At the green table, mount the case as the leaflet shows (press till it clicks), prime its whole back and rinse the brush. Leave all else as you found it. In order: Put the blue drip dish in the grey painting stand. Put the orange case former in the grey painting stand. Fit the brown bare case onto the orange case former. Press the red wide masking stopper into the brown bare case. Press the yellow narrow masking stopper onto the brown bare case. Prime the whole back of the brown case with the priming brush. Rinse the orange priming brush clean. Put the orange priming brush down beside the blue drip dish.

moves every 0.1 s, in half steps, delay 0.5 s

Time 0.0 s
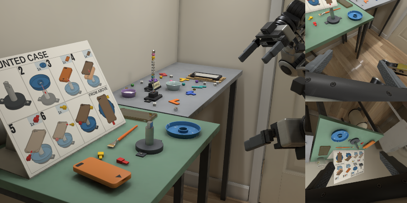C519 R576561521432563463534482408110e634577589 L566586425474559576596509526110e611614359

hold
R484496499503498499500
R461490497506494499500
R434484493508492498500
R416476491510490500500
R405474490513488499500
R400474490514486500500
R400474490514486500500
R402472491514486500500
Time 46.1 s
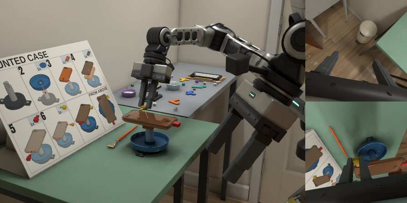C519 R497596509482591462590500457015e559553579 L529572377447585493486500599083e598569340

R497500493500498500500
R497500491
R495500489
R496498492
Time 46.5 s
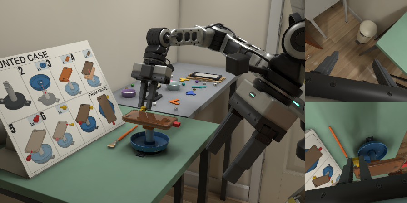C519 R497597509481591462590501457015e559553579 L529572377447585493486500599083e598569340

hold
hold
hold
R496498492
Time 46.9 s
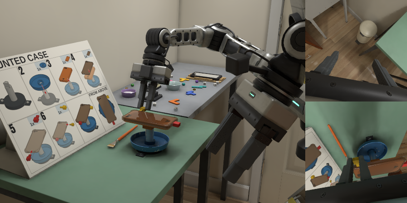C519 R496597507482591462591501458015e558553579 L529572377447585493486500599083e598569340

R493500485
R493500483
R493500485
hold
hold
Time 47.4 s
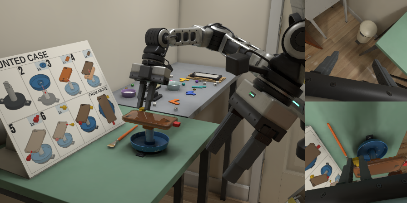C519 R496597507482591462590501457015e557553578 L529572377447585493486500599083e598569340

hold
R498500499
R500500500499500502513
hold
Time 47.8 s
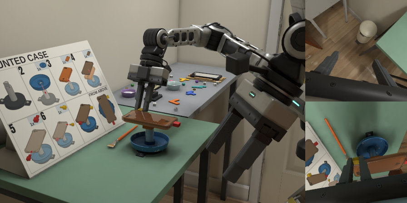C519 R494597504482591463590500457015e555552576 L529572377447585493487500599083e598569340

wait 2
R502498504
R511486522
R521472544499502502500
R523474565494516505500
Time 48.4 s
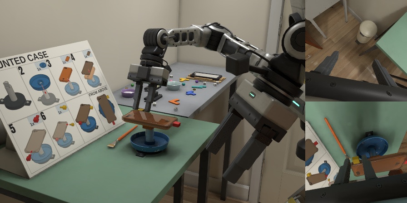C519 R494597504481591462590501457028e555552576 L529572377447585493486500599083e598569340

R523488576488530511500
R514510575483542515500
R503528563476546517500
R483540535465530522500
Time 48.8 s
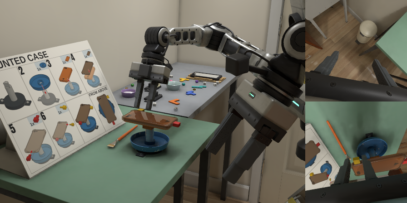C519 R497594509481591462590501457028e559553579 L529572377447585493487500599083e598569340

R467544506459504528500
R455540477462478527500
R452532457469462524500
R452530443478464519500
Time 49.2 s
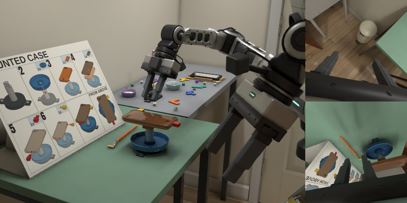C519 R500594522463584460577503436028e572559589 L529572377447585493487500599083e598569340

R455534438485474514500
R465532442493486507500
R473526455
R485514473
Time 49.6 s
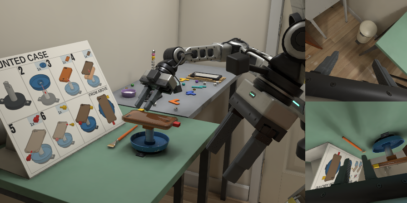C519 R493603522452562438578498438028e581569595 L529572377447585493486500599083e598569340

hold
hold
hold
R494510488
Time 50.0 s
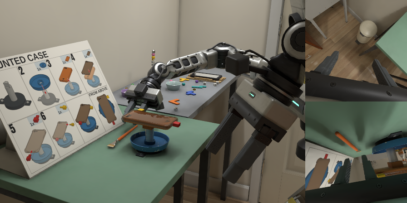C519 R484609510459552425588500452028e568572590 L529572377447585493486500599083e598569340

R487518476499498502500
R488522472
R489520478
R491520484
R494518491
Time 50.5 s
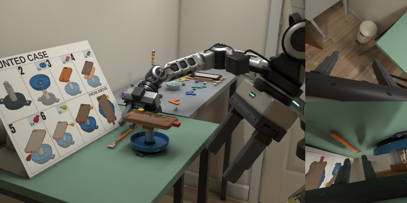C519 R483611507459552425587500452028e565572588 L529572377447585493487500599083e598569340

R498510496
hold
hold
R500500500500500500472
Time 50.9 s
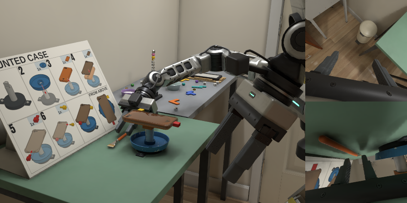C519 R480615502459551425588500452028e561574585 L529572377447585493486500599083e598569340

hold
hold
hold
hold
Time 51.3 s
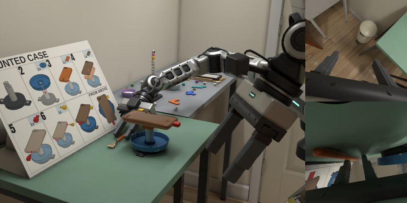C519 R479617501459551425588500452028e559575584 L529572377447585493486500599083e598569340

hold
R506482512
R515462527
R525446544
R529440554501502498500
R525436556509512494500
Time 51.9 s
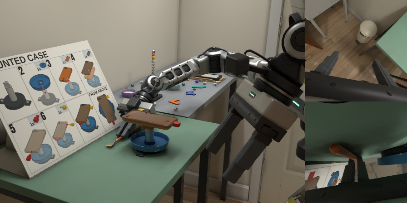C519 R479617501459551425588500452008e559575584 L529572377447585493486500599083e598569340

R518436549518524488500
R506440533525536481500
R495448521529544479500
R488452514533548477500
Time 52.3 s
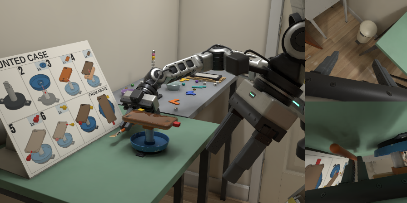C519 R482610507459551425588500452008e565573588 L529572377447585493486500599083e598569340

R489452512535552478500e460420456
R491452513535552478500e459412443
R493452514535552478500
R494454515535552478500
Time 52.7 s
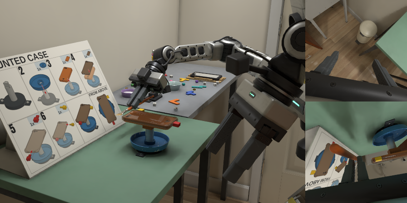C519 R486597517452563438579500438008e572566591 L529572377447585493486500599083e598569340

R496454517536550479500
R498460520537550482500
R499464526539550486500
R501474537542548488500
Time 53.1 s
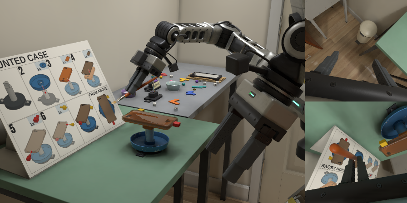C519 R484585520449584481548509413008e563545579 L529572377447585493486500599083e598569340

R501484547545544495500
R502504564549538502500
R504522576550530508500
R505524567542522510500e493500485
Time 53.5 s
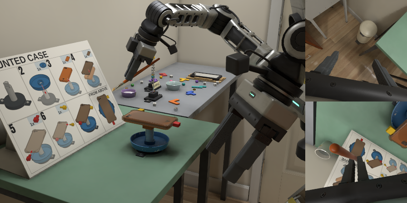C519 R483576525462590522515529406008e555533561 L529572377447585493486500599083e598569340

R503518548530514509500
R501508523517506504500
R500504507
hold
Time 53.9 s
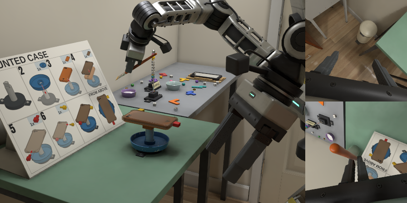C519 R484574537476576561488560421008e551530550 L529572377447585493486500599083e598569340

hold
R501490506497492491500
R503476514495480479500
R504460522493468468500
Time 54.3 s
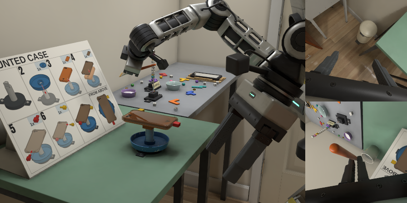C519 R484577545479561576478573435008e550530549 L529572377447585493486500599083e598569340

R505452528490462462500
R504450532491458457500
R504454532492456455500
R504462537493456457500
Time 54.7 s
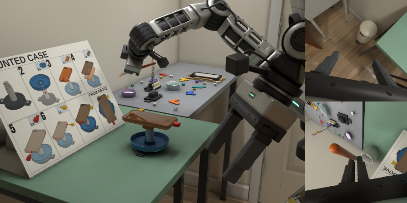C519 R484576546479563575485573434008e551530550 L529572377447585493486500599083e598569340

R503470541496456456500
R500480546499456456500
R496492551499454456500
R494508559501454457500
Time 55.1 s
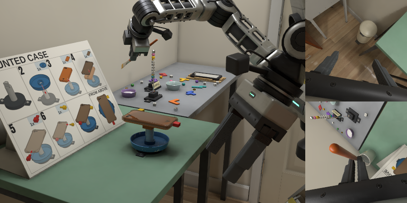C519 R485566552479574564525567430008e556528557 L529572377447585493487500599083e598569340

R492522565505454457500
R489540573510454461500
R484554579512454462500
R482564580512454465500
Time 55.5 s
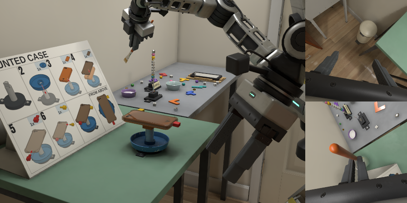C519 R486560561486582555566550443008e558529560 L529572377447585493486500599083e598569340

R480570578513456467500e491546530
R480572578513458470500e490554532
R481572574512460472500e491554528
R488564550509472480500e494546523
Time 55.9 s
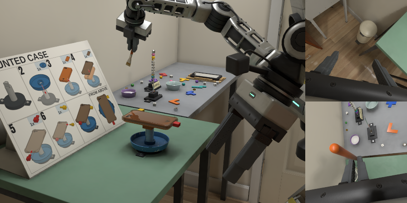C519 R483568578493583556594523477008e556535564 L529572377447585493487500599083e598569340

R495552525504486491500e498532518
R497530508502494497500
hold
hold
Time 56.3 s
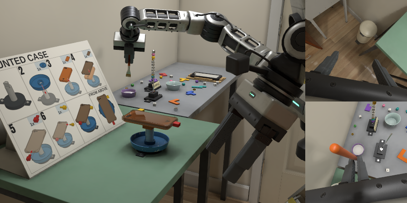C519 R479581593494579560600503505008e554543569 L529572377447585493486500599083e598569340

hold
R500512514
R500524529
R502534533
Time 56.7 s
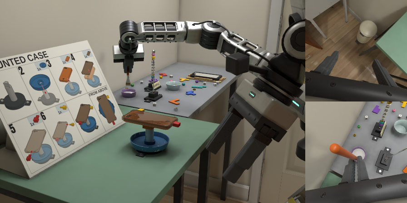C519 R478591599494578563599496516008e553550573 L529572377447585493487500599083e598569340

R500534524
R501534513e501526513
R499532504
R499524497
